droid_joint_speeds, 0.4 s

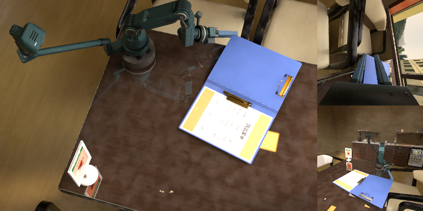R joints -52 51 130 155 67 -64, 138 380 39, 21 89 -42, 51 27 82, 26. Camera 1002 -355 1619, -41 17 -89, 48 88 -5

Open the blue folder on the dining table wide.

[-0.01, 0.01, -0.01, 0.02, -0.03, -0.01, 0.68]
